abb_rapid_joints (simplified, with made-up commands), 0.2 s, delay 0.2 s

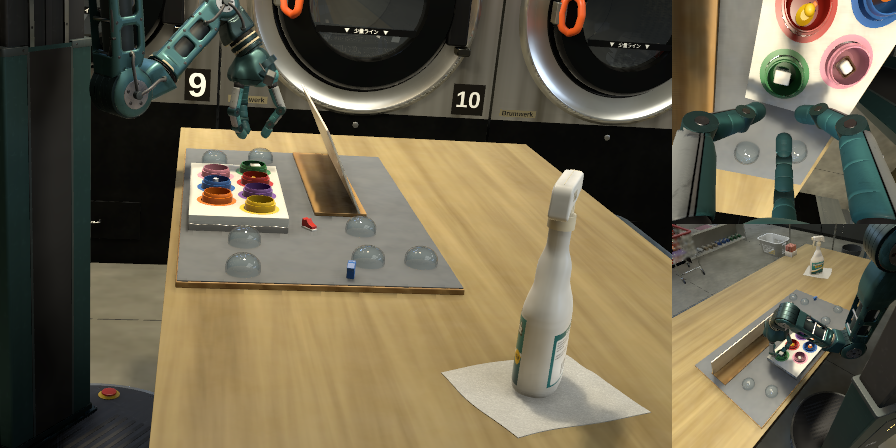R joints -74 -3 133 -31 -101 -142, 212 257 118, 0 0 -100, -93 -37 0, 32, tips 0 -30 152, 19 11 153, -19 11 153. Torso joints 696. Base. Camera 1205 -1396 560, -41 86 -31, 89 45 8
MoveAbsJ [-74.1,-3.1,133.0,-31.4,-100.9,-142.0], v10, fine, tool0;
g_MoveTo 32.4;
Set_thumb [0.0,-30.0,152.1];
Set_index [18.8,10.8,153.1];
Set_middle [-18.9,10.9,153.0];
Set_torso [696.0];
Set_base [0.0,0.0,0.0];

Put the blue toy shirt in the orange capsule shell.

MoveAbsJ [-72.1,-3.3,133.9,-31.1,-101.3,-142.6], v50, fine, tool0;
g_MoveTo 39.7;
Set_thumb [0.0,-30.1,152.1];
Set_index [26.8,14.8,152.1];
Set_middle [-25.9,14.9,152.0];
